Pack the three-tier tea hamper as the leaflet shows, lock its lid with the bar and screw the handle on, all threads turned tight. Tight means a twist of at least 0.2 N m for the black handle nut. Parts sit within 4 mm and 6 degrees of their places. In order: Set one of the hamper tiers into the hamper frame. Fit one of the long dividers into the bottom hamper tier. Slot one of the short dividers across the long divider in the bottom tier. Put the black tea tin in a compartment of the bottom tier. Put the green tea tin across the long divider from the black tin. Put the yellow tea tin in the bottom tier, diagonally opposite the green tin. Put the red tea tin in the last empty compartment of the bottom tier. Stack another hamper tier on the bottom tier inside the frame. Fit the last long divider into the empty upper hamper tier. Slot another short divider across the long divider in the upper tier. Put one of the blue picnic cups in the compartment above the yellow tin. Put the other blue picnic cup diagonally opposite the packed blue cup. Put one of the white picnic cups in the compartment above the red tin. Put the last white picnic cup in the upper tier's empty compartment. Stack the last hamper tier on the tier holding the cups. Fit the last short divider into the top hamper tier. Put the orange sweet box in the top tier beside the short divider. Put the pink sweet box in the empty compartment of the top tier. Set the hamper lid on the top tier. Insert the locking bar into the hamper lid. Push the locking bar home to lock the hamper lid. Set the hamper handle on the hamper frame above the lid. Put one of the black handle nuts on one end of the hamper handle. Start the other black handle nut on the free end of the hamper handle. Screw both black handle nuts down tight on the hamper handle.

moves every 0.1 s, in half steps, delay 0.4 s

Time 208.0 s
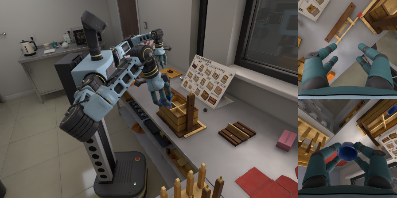C533 R510602399534594507524484596029t519478630i519523631m481522631r481477631e442586351 L517623549509599492462496408048t519532631i519468631m481468631r481532631e453591600

Ri501486496m501486496r501515496 B502514470
Ri502486496m502486496r502515496 B501511476
Ri502486496m502486496r502515496 B501507483
Ri502486496m502486496r502515495 B501504490
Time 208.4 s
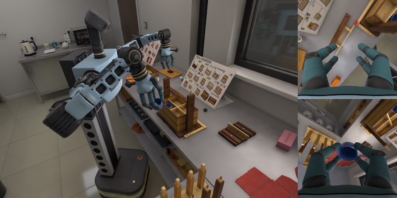C533 R501602395535594502537484592029t519478630i519523631m481523631r481477631e426586357 L528623543508599491450496413048t519532631i519468631m481468631r481532631e473591602

Ri502486496m502486496r502515495
Ri502486496m502486496r502515495
Ri502486496m502486495r502515495
Ri502486496m502486496r502515496
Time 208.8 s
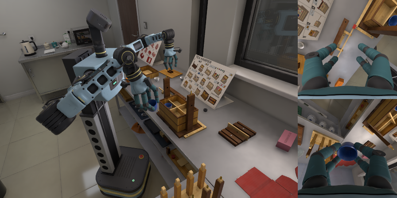C533 R496602394535594500543484589029t519478630i519523631m481523631r481477631e418586361 L532623539508599490445496417048t519532631i519468631m481468631r481532631e482591602

Ri502486496m502486496r502515496
Ri502486496m502486496r502515496
Ri502486496m502486496r502515495
Rt499507498i502486496m502486496r502515495
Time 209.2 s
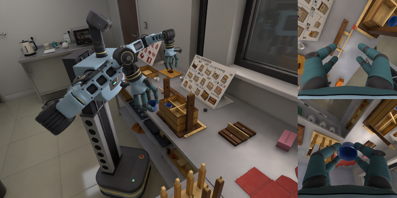C533 R496602393535594500543484589029t519478630i519523631m481523631r481477631e417586361 L533623539508599490444496417048t519532631i519468631m481468631r481532631e483591601

Ri502486496m502486496r502515495
Ri502486496m502486496r502515495
Ri502486496m502486495r502515495
Rt500507498i502486496m502486495r502515495
Ri502486496m502486495r502514495
R500500502i502486496m502486496r502514496
R513502522498492501500i502486496m502486496r502515496
R533508549495482505500i502486496m502486496r502515496
R562514585492468508500i502486496m502486496r502515495
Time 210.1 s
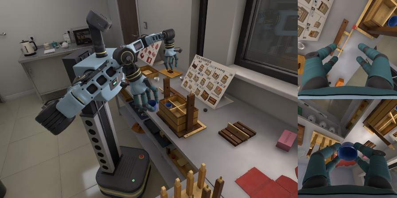C533 R496602393535594500543484589029t518478630i519523631m481523631r481477631e417586361 L533623539508599490444496417048t519532631i519468631m481468631r481532631e483591601

R584522613489456510500i502486496m502486496r502515495
R599524633487448511500i502486496m502486496r502515495e649460546
R605526645487444511500i502486496m502486496r502515496e655460564
R604526649486444509500i502486496m502486496r502515496
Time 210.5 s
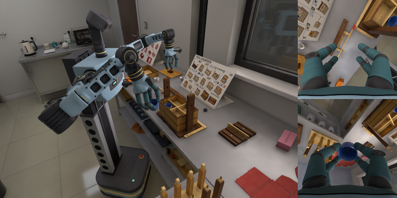C533 R499603397533594500539486591029t518478630i519523631m481523631r481477631e420585361 L532623539508599490445496417048t519532631i519468631m481468631r481532631e483591601

R604526649484444506500i502486496m502486496r502515496
R604528649485444504500i502486496m502486496r502515495
R606528649485442504500i502486496m502486496r502515495
R604534647483444502500i502486496m502486496r502515495e617492639
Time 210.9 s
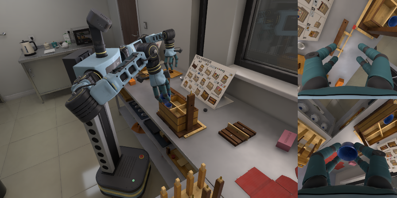C533 R514607416526597502514494599029t518478630i519523631m481523631r481477631e441580367 L533623539508599491444496417048t519532631i519468631m481468631r481532631e483591601

R601542644484444500500i502486496m502486496r502515496e601500646
R590570629484450498500i502486496m502486496r502515496e581516635
R575600607486458497500i502486496m502486496r502515496e563538614
R551636572491472496500i502486496m502486496r502515495e546560575
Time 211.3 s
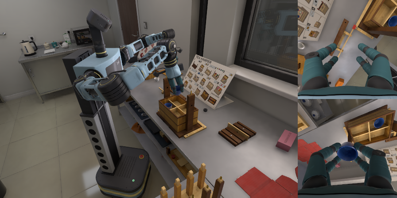C533 R531611439521598500484503599029t518478630i519523631m481523631r481477631e464576383 L533623539508599490445496417048t519532631i519468631m481468631r481532631e483591601

R529656540i502486496m502486496r502515495e528570538
R513652515499492496500i502486496m502486496r502515495e516566512
R501632504i502486496m502486496r502515496
R498590500i502486496m502486496r502515496
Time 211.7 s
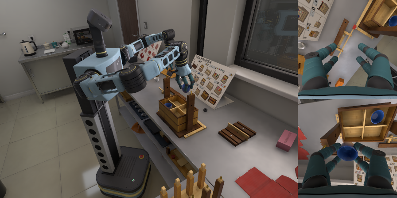C533 R545623458519598497459511591029t518478630i519523631m481523631r481477631e479577404 L533623539508599490445496417048t519532631i519468631m481468631r481532631e483591602

R496550499i502486496m502486496r502515496
Ri502486496m502486496r502515495
Ri502486496m502486496r502515495
Ri502486496m502486496r502515495
